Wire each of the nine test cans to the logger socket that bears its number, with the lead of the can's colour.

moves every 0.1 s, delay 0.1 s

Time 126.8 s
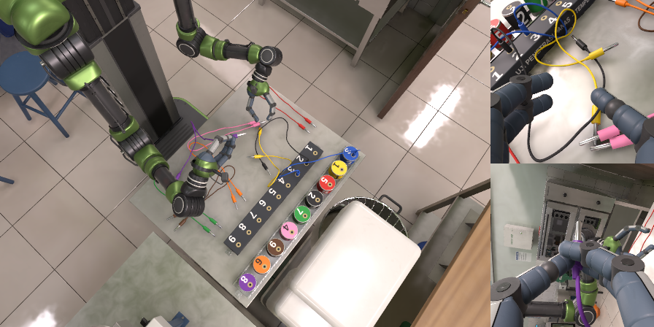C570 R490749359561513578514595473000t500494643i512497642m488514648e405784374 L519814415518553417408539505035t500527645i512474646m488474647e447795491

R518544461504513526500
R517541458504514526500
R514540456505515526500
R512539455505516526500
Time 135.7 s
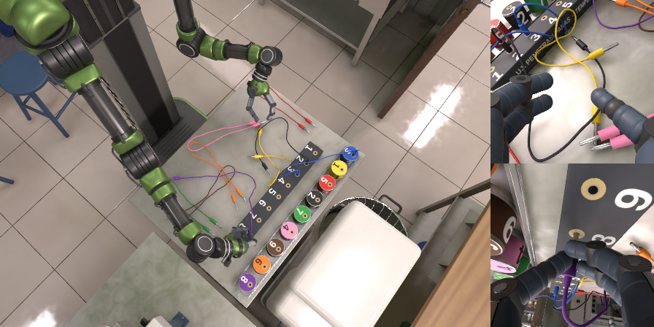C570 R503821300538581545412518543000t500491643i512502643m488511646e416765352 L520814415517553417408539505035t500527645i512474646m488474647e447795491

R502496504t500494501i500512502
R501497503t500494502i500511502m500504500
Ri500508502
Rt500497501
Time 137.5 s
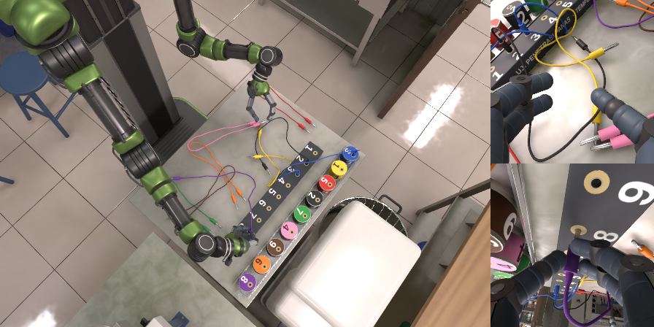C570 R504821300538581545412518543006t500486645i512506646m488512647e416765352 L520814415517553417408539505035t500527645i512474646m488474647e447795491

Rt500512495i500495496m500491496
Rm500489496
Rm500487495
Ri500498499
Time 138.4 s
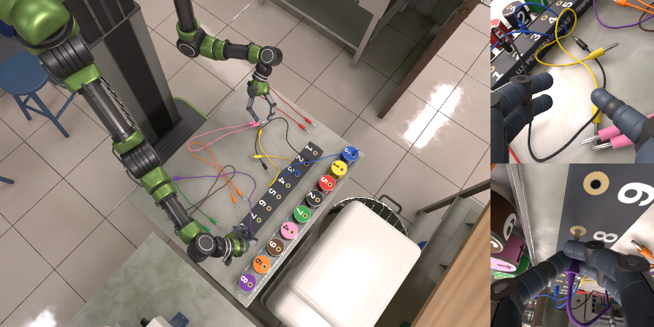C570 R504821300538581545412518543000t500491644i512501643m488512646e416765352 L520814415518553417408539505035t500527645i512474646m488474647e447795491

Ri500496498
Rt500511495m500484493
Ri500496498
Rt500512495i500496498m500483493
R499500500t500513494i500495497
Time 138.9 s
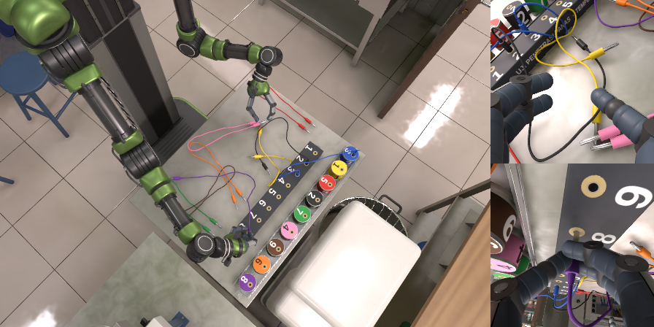C570 R503821300538581545412518543000t500491644i512500643m488512646e416765352 L520814415517553417408539505035t500527645i512474646m488474647e447795491

R499500499m500482492
Rt500513494i500494497
R500500500m500481491
R500501500t500514493
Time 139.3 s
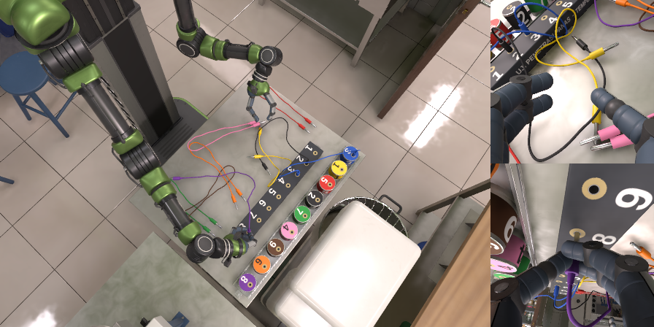C570 R503821300538581545412518543000t500492644i512499643m488512647e416765352 L520814415518553417408539505035t500527645i512474646m488474647e447795491

R500503501i500494497
R499505501t500516492i500493496m500480490
R499506501t500518491i500491495m500478489
R500506502t500519489m500483492
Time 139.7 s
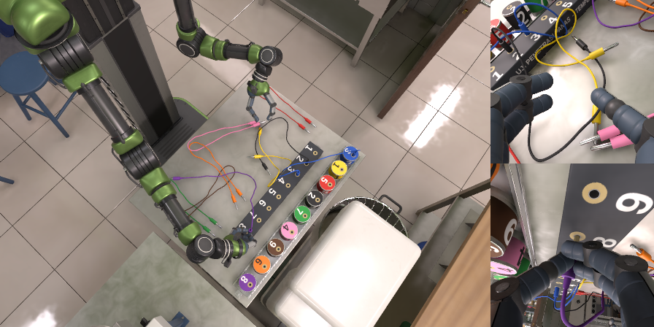C570 R503822299538581544412518543000t500494643i512499643m488507644e416764351 L520814415517553417408539505035t500527645i512474646m488474647e447795491

R501506503t500516491m500486494
R502505503t500515491i500489494
R503503502t500514492
Rt500494505i500503504m500507504
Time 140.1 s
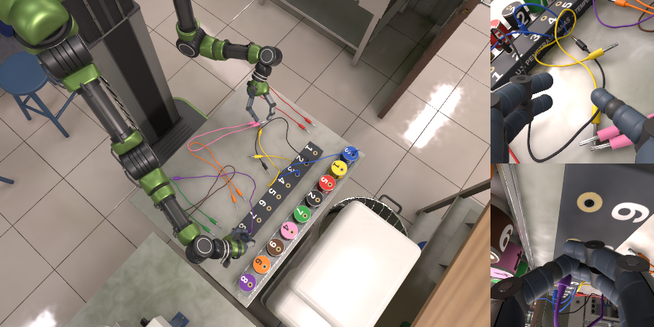C570 R502824299538581545412518543000t500498641i512501643m488504643e416764351 L519814415517553417408539505035t500527645i512474646m488474647e447795491

Rt500496505
Ri500503503m500506503
Rt500500499i500499499m500498499
Rt500501498
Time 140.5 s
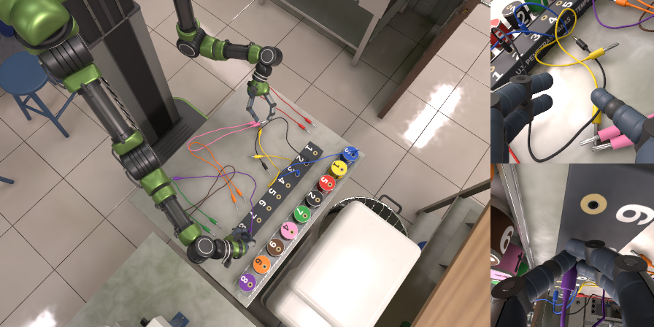C570 R503825299538581545412518543000t500495645i512503646m488511647e417763351 L520814415518553417408539505035t500527645i512474646m488474647e447795491

Rt500503498i500497498m500492498
R499498501t500499500i500502500m500496499
Rt500492501i500510501m500503500
R499499500t500487501i500515501m500507500
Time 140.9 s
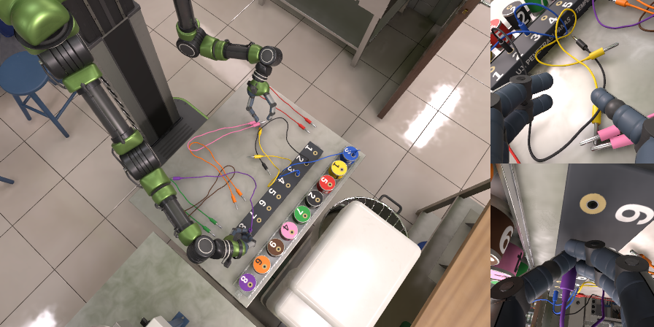C570 R503825299538581545412518543000t500495644i512502645m488510646e417764351 L520814415518553417408539505035t500527645i512474646m488474647e447795491

R500499501t500488501m500508500
R500498502t500492501i500509501
R501496503
R501492504499500500500m500501500
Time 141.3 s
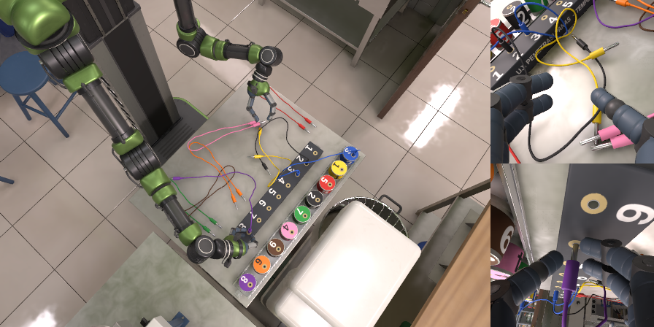C570 R503824299538581545412518543017t500482645i512516646m488517646e417764351 L520814415518553417408539505035t500527645i512474646m488474647e447795491

R501489504498499501500
R501486503497499502500
R501485503497499502500
R501485503496499502500
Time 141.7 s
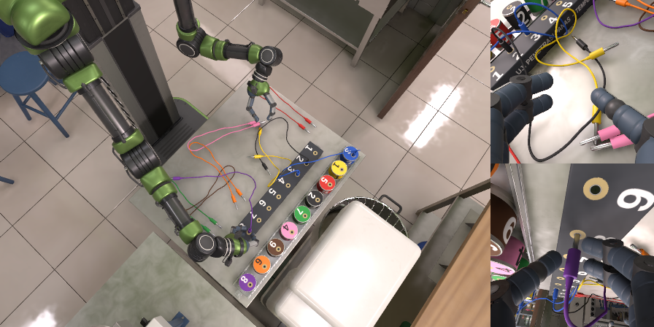C570 R504821300537583543411518542019t500481645i512517647m488518646e417765352 L520814415518553417408539505035t500527645i512474646m488474647e447795491

R500485502497499502500
R500489502
R499494501499500501500
hold
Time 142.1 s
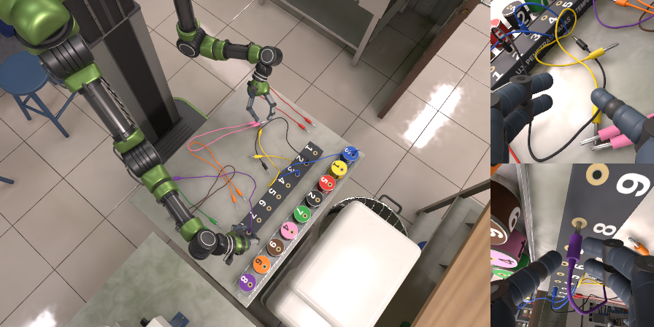C570 R504817300535585541410517541019t500481645i512517647m488518646e417766354 L520814415517553417408539505035t500527645i512474646m488474647e447795491

hold
hold
R501499502t500504500i500496500m500496500
R502498502t500505500i500495500m500495500
R502498502t500505500
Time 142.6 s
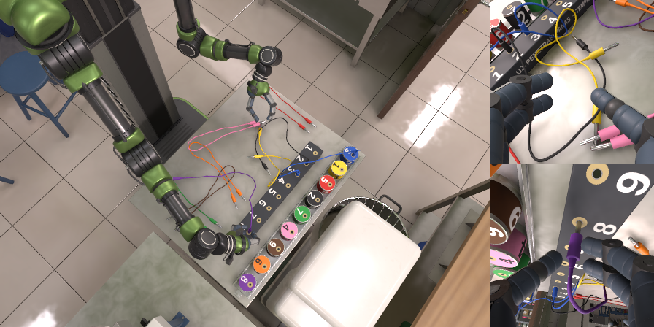C570 R504817301534585540410517541016t500483646i512516647m488516646e417766354 L520814415518553417408539505035t500527645i512474646m488474647e447795491

Rt500505500i500495500m500495500
Rt500505500i500495500m500495500
R499500501t500505500i500495500m500495500
R498503500t500505500i500495500m500495500
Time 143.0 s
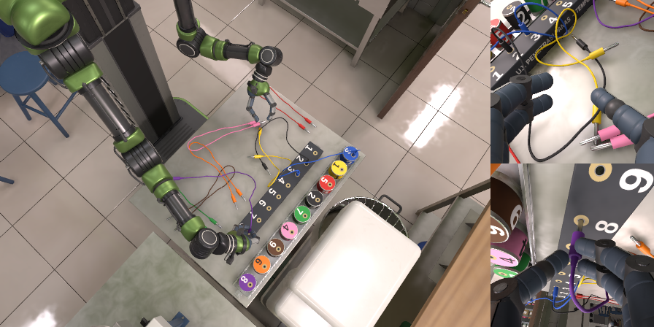C570 R505817301534585540410517541005t500489646i512510647m488511647e417766354 L520814415518553417408539505035t500527645i512474646m488474647e447795491

R497507500t500505500i500495500m500495500
R497512500t500506497i500496498m500496498
R497518501t500505497
R497523502
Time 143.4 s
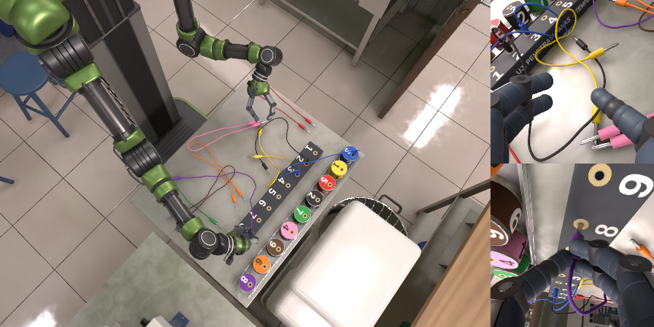C570 R504818300535585540410518541000t500493645i512505646m488509647e417766354 L520814415518553417408539505035t500527645i512474646m488474647e447794491

R499522503t500505498i500498499m500494498
R498523504t500505499i500498500
R499518504
R499507503
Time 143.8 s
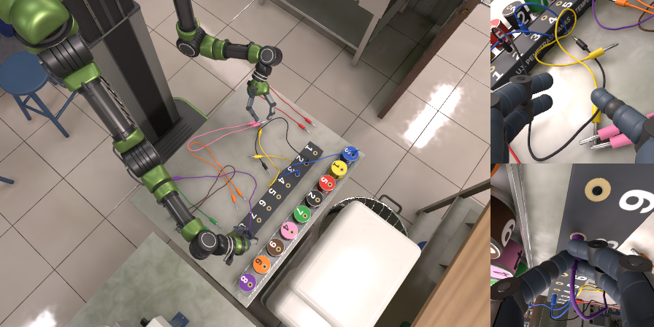C570 R504823300535584540411518541000t500493644i512504645m488510646e417765353 L520814415518553417408539505035t500527645i512474646m488474647e447794491

R499500502
R499495501
R499491501
R499491502
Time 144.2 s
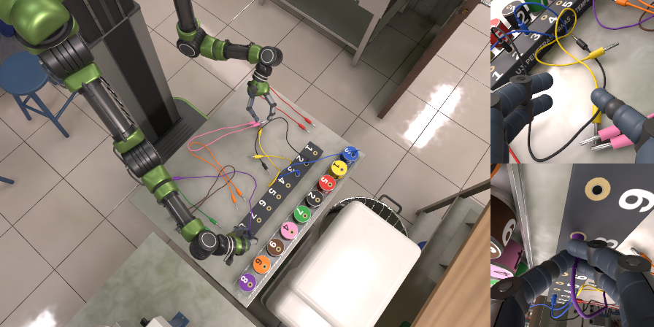C570 R504822300535585540410517541000t500493645i512504645m488510647e417765353 L520815415517553417408539505035t500527645i512474646m488474647e447795491

hold
Rt500505498i500498499m500493497
Ri500497499m500492497
Rt500507497m500492497
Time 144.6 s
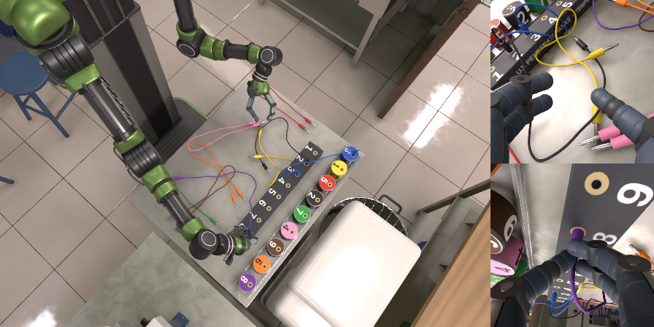C570 R504821300534585540410517541000t500494645i512504646m488509647e417766354 L520814415518553417408539505035t500527645i512474646m488474647e447795491

Rt500504498i500499499m500494498
Rt500501499i500501500m500497498
R499499501t500492501i500510501m500505500
R499500501t500482501i500518501m500514500
Rt500479501i500520501m500516500
R499497500
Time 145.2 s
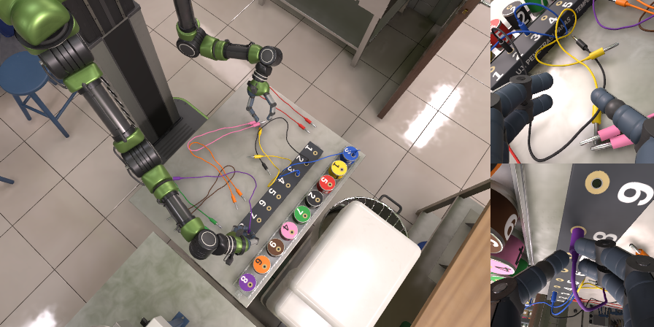C570 R504820300535585540410517541014t500484645i512514646m488516647e417766354 L520814415518553417408539505035t500527645i512474646m488474647e447795491

R497492499t500492500
R495480496499499500500
R492466494
R489459496493494502500i500501500m500501500
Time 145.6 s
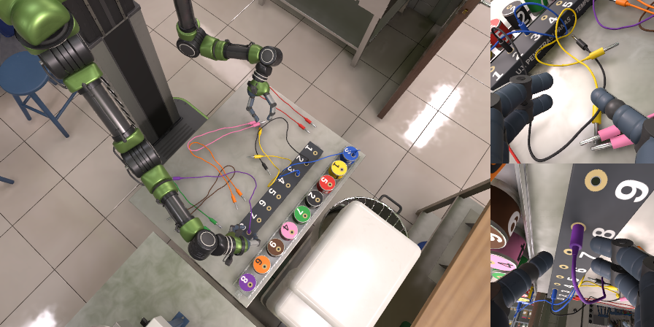C570 R503817300534585540410517540035t500473646i512525647m488525647e416766354 L520814415517553417408539505035t500527645i512474646m488474647e447795491

R485461502482485505500
R483471510472477507500
R482482516467471508500
R482490519465469509500
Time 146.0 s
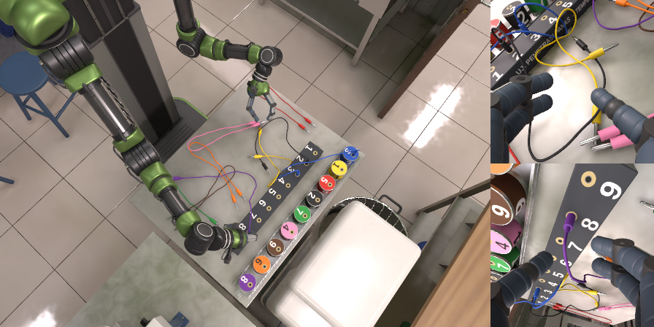C570 R498805300524594525404519520036t500473646i512526647m488526647e416768356 L520814415518553417408539505035t500527645i512474646m488474647e447795491

R482495520465467509500
R482497521465465510500
R481498521465463510500
R481499521466462510500
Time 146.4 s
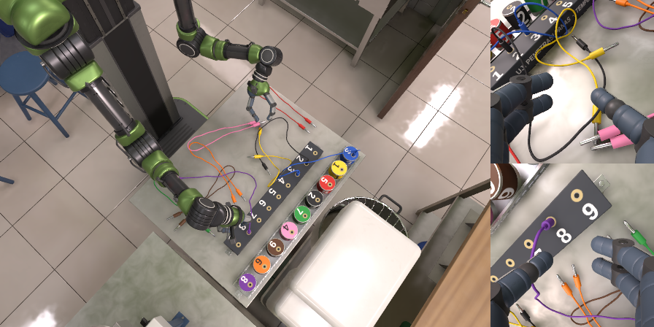C570 R492804306509599490403507475036t500473646i512526647m488526647e414776365 L520814415517553417408539505035t500527645i512474646m488474647e447795491

R480499521467461509500
R479500520469459510500
R479500520470457510500
R478502520470456511500
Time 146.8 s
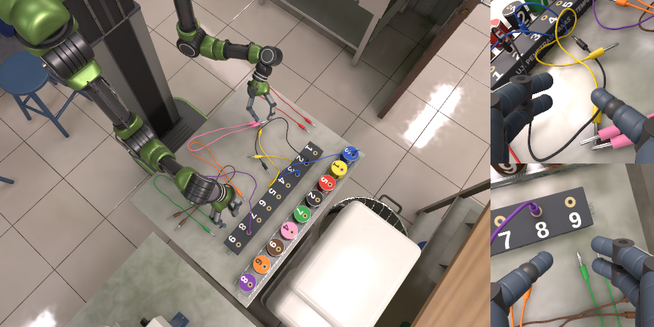C570 R485803312511590457426479437036t500473646i512526647m488526647e409783377 L520814415517553417408539505035t500527645i512474646m488474647e447795491

R478503520471455511500
R477505520473454512500
R478506520474452512500
R477507519476451513500
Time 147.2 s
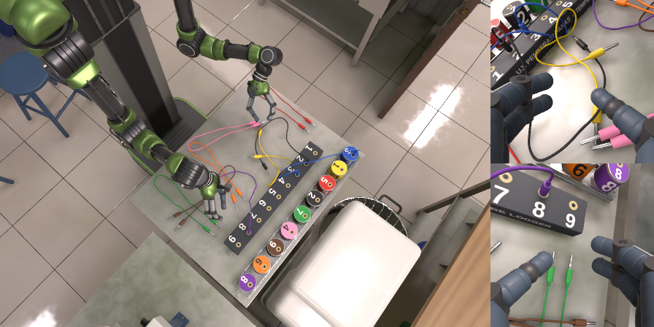C570 R479804317526576440464450421036t500473646i512526647m488526647e399789388 L520814415517553417408539505035t500527645i512474646m488474647e447795491

R477508518477450514500
R477508518479450515500
R478509518480449515500
R478508517482449516500
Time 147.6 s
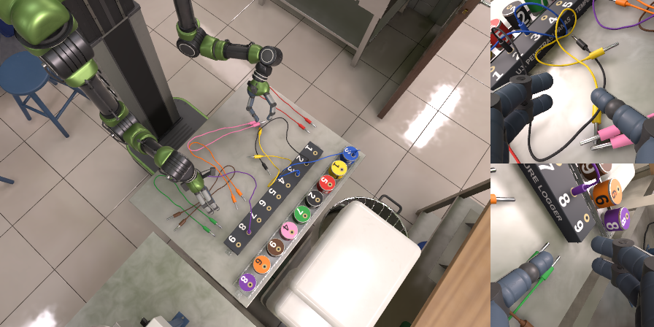C570 R471807324552565445525427437036t500473646i512526647m488526647e389793396 L520814415517553417408539505035t500527645i512474646m488474647e447795491

R478508517483449516500
R478508517485449517500
R479508517486450518500
R480508516487450519500
